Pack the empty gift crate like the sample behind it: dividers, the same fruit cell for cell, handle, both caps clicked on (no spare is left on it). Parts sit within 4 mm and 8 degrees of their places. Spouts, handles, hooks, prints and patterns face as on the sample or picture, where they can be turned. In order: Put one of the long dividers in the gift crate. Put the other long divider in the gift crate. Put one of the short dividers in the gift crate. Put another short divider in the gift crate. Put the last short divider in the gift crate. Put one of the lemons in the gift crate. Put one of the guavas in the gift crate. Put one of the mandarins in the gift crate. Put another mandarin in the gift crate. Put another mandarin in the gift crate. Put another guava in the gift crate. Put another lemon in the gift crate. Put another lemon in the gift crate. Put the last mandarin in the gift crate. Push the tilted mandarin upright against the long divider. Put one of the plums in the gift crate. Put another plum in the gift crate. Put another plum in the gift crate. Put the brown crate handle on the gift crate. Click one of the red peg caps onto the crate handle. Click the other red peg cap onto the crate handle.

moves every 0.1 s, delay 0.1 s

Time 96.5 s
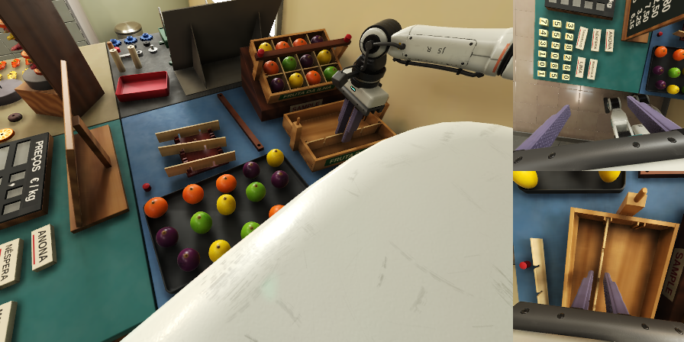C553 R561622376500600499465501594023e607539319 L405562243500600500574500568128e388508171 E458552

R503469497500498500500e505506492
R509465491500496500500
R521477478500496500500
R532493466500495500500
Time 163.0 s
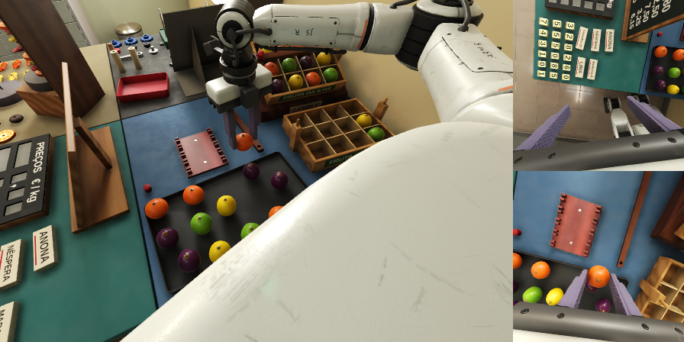C553 R493609363500600499582500558049e566539344 L405563243500600500574500568128e388508171 E458552

R530499545
R534499542
R538500538
R542500534e518495494
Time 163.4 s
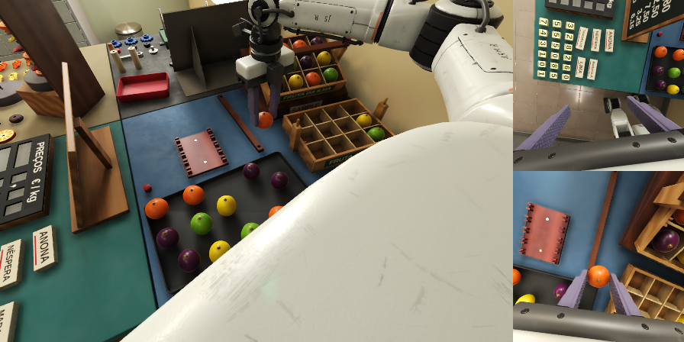C553 R508608382500600499582500558049e572539342 L405563243500600500574500568128e388508171 E458552

R546499529
R548498524
R550499519
R552499516
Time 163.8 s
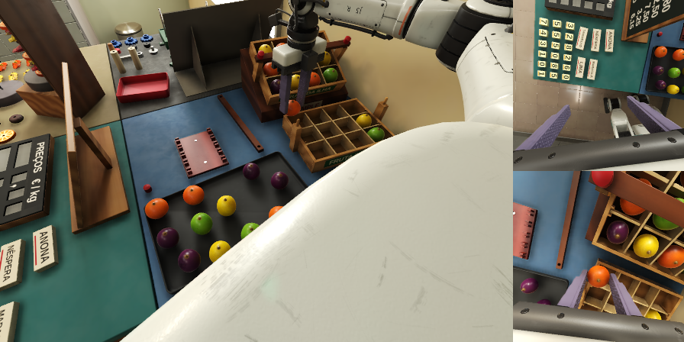C553 R529608393500600499581500558049e581538339 L405563243500600500574500568128e388508171 E458552

R553499514
R552500512500500500500
R548503511
R542506510
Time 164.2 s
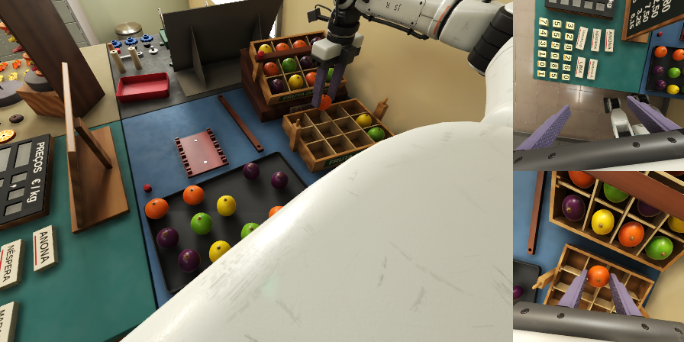C553 R552608399499600499581501558049e589538334 L405563243500600500574500568128e388508171 E458552

R528509507
R513510503
R504507501
hold
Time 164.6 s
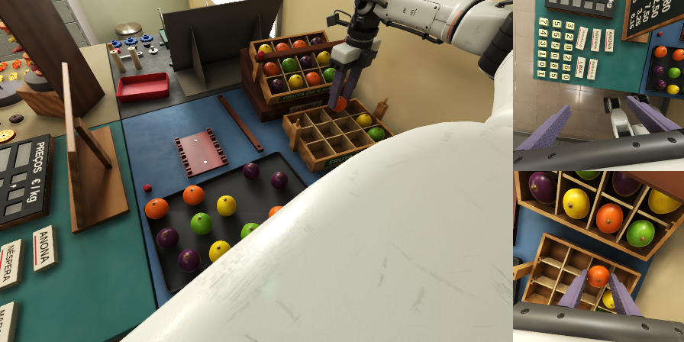C553 R560612401500600499581501558049e591538333 L405563243500600500574500568128e388508171 E458552

hold
hold
R500502500
R501506501
R501511501
